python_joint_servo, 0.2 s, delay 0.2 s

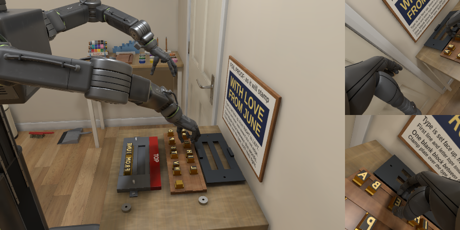R joints 84 12 -118 77 46 -53 93, 598 -14 44, 0 0 -100, 100 -1 0, 24, tips 13 21 104, 20 57 105, 6 58 105, -8 34 56, -18 33 50. L joints 113 66 -122 113 69 -45 42, 529 264 213, 0 0 -100, -97 26 0, 81, tips 13 10 103, 18 -89 104, 3 -90 105, -11 -90 102, -24 -88 86. Torso joints 856. Base. Camera 462 -766 555, 9 88 -47, 99 -11 0
right.servo_j([1.460, 0.204, -2.063, 1.347, 0.805, -0.928, 1.622])
right.gripper.move(0.024)
right.move_thumb(0.013, 0.021, 0.104)
right.move_index(0.020, 0.057, 0.105)
right.move_middle(0.006, 0.058, 0.105)
right.move_ring(-0.008, 0.034, 0.056)
right.move_little(-0.018, 0.033, 0.050)
left.servo_j([1.968, 1.145, -2.134, 1.980, 1.213, -0.793, 0.738])
left.gripper.move(0.081)
left.move_thumb(0.013, 0.010, 0.103)
left.move_index(0.018, -0.089, 0.104)
left.move_middle(0.003, -0.090, 0.105)
left.move_ring(-0.011, -0.090, 0.102)
left.move_little(-0.024, -0.088, 0.086)
torso.move(0.856)
base.move(0.000, 0.000, 0.000)

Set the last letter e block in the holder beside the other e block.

right.servo_j([1.407, 0.211, -2.018, 1.326, 0.761, -0.941, 1.599])
right.gripper.move(0.015)
right.move_thumb(0.013, 0.024, 0.104)
right.move_index(0.020, 0.051, 0.105)
right.move_middle(0.006, 0.053, 0.105)
right.move_ring(-0.009, 0.033, 0.055)
